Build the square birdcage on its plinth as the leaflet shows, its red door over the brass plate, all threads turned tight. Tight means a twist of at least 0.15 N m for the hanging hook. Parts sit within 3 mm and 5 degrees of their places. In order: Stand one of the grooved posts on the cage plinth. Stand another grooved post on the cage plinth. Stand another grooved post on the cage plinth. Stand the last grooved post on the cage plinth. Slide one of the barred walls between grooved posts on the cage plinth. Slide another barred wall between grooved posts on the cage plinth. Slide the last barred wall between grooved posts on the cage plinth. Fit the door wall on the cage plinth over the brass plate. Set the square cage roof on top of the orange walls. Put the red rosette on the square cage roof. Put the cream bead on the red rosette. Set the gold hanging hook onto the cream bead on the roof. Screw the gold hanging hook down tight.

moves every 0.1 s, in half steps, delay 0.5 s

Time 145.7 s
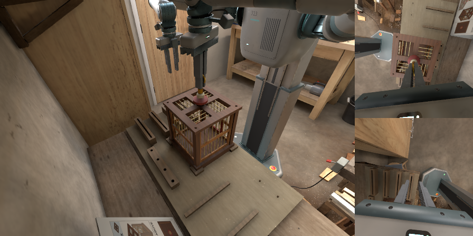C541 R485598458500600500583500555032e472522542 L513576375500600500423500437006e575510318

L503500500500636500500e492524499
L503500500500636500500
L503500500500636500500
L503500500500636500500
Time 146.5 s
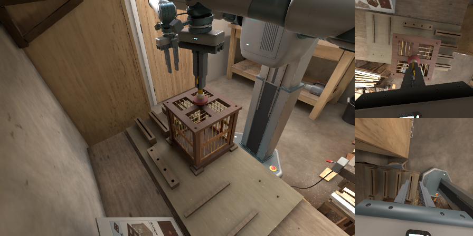C541 R485598458500600500583500555032e472521542 L513576375500600500430500572006e573518316

hold
L503500500500520500500
hold
hold
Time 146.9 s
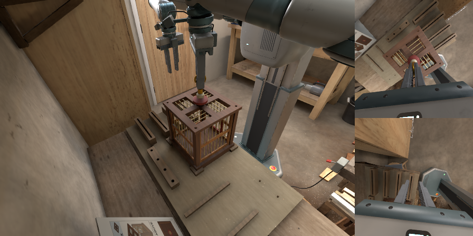C541 R485598458500600500583500555032e472521542 L513576375500600500502500600006e571522316

hold
L503500500500500500540
L503500500500500500540
L503500500500500500540
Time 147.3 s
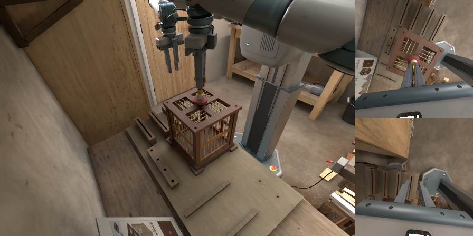C541 R485598458500600500583500555032e472521542 L513576375500600500540500592006e571525316

hold
hold
hold
L504498499500484500500
L504498499500454500500e503490500
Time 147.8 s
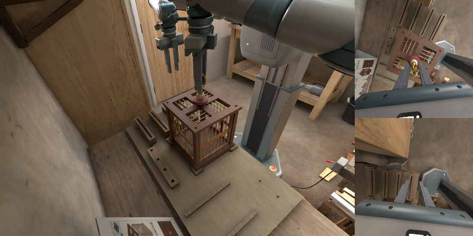C541 R485598458500600500583500555032e472521542 L513576375500600500540500592054e571525316

L503498500500420500500
L503498500500392500500
L503496500500376500500e504480502
L503498500500368500500
L502498499500364500500
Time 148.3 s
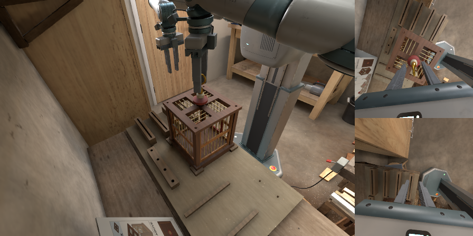C541 R485598458500600500583500555032e472521542 L513576375500600500532500595054e571524316

L503498500498364501500e507474502
L503498500500364500500
L503498500500366500500
L503498500500364500500e505474504
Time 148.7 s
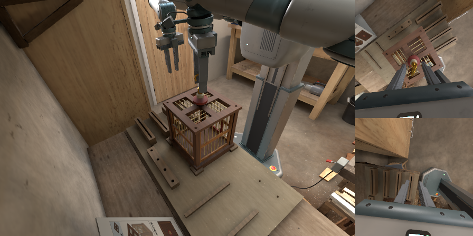C541 R485598458500600500583500555032e472521542 L513576375501600500465500594054e572521316

L503498500500364500500
L503498500500364500500
L503498500500366500500e505474506
L503498500500366500500
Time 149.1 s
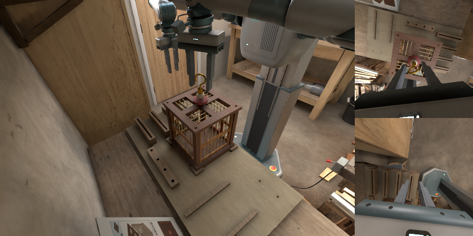C541 R485598458500600500583500555032e472522542 L513576375500600500409500541054e573517317

L503498500500366500500
L503498500500364500500e505474506
L504498499500364500500
L503498500500364500500e506466511
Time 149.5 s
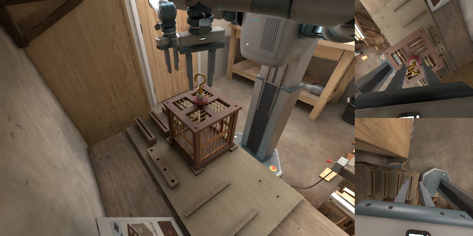C541 R485598458500600500583500555032e472521542 L513576375500600500404500473054e574513317

L503498500500366500500
L503498500500366500500
L503498500500364500500e504468512
L503498500500364500500
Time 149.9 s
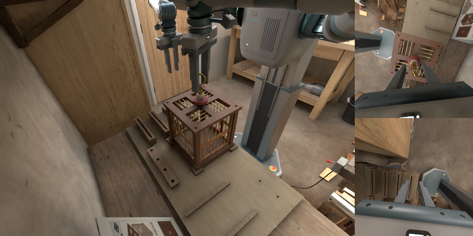C541 R485598458500600500583500555032e472521542 L513576375500600500452500412054e575508318

L503498500500364500500
L503498500500366500500e505464516
L503498500500366500500
L503498500500364500500
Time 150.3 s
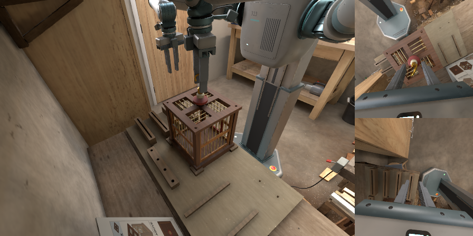C541 R485598458500600500583500555032e472522542 L513576375500600500538500408054e577501320

L503498500500364500500e504462519
L503498500500372500500
L504498499498386501500
L503498500498414501500
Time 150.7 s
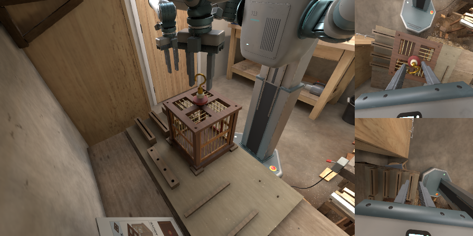C541 R485598458500600500583500555032e472521542 L513576375500600500589500454054e577497322

L503498500500448500500
L503498500501478502500
hold
hold
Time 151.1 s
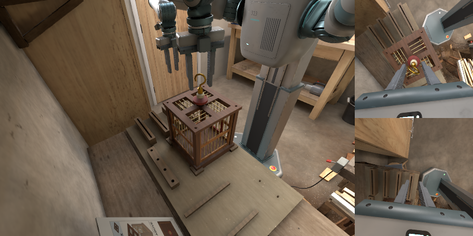C541 R485598458500600500583500555032e472521542 L513576375501600500596499529054e579490325

hold
L503498500500500500460
L503498500500500500460
L502498499500500500460
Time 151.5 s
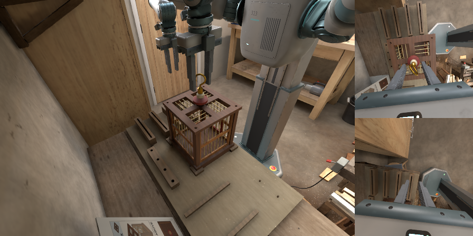C541 R485598458500600500583500555032e472521542 L513576376500600500582500557054e579486327

L503498500500502500481
hold
L503500500
L503500500500504500500
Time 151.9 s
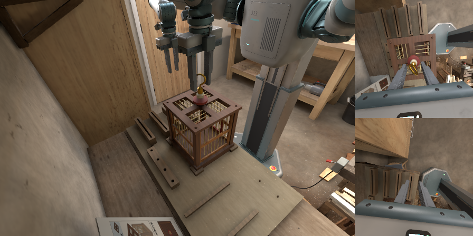C541 R485598458500600500583500555032e472521542 L513576375500600500582500557019e579486327

L503500500500530500500
L503500500500562500500e494520492
L504500499500596500500
L504500499500618500500
L504500499500630500500e490542480
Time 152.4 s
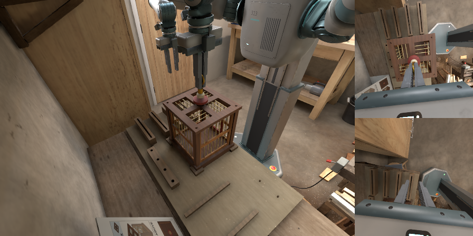C541 R485598458500600500583500555032e472521542 L513576375500600500583500556005e579487327

L502500499500636500500
L503500500500636500500
L503500500500636500500e488542484
L503500500500636500500
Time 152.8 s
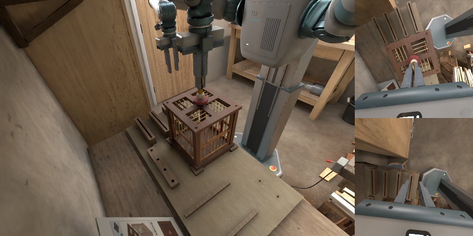C541 R485598458500600500583500555032e472522542 L513576375500600500598500522005e579491325

L503500500500636500500
L503500500500636500500e490538487
L504500499500636500500
L504500499500636500500
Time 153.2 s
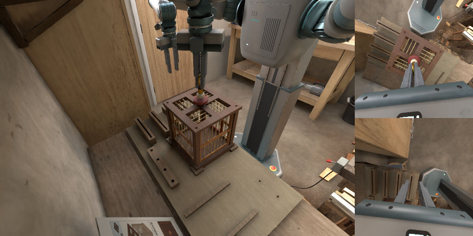C541 R485598458500600500583500555032e472521542 L513576375500600500585500447005e577497322

L503500500500636500500e491532492
L503500500500634500500
L502500499500634500500
L503500500500634500500
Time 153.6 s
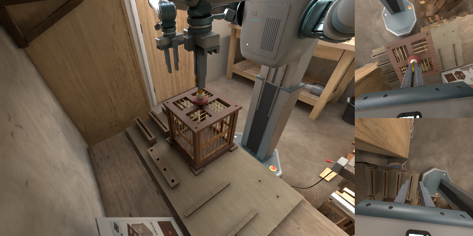C541 R485598458500600500583500555032e472521542 L513576375500600500521500402005e576503319

L503500500500636500500e491532494
L503500500500636500500
L503500500500636500500
L504500499500636500500e492528496
